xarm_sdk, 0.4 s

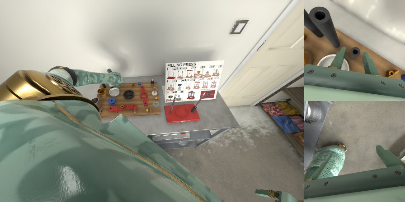R 351 -448 844, 0 0 -100, 0 -100 0, 110. L 377 673 857, 27 55 -79, 90 -44 0, 45. Base. Head 40 55. Camera 88 47 1481, 44 37 -82, 64 -77 0
right.set_servo_cartesian([351.1, -448.4, 843.6, -180.0, 0.1, 0.0])
right.set_gripper_position(850)
left.set_servo_cartesian([376.6, 673.3, 857.1, -179.7, -37.8, 63.5])
left.set_gripper_position(345)
base.move(0.0, 0.0, 0.0)
head.move(39.8, 54.7)

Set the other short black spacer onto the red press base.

right.set_servo_cartesian([350.9, -448.7, 843.5, -180.0, 0.0, 0.0])
left.set_servo_cartesian([379.4, 679.0, 849.7, -179.8, -38.1, 63.5])
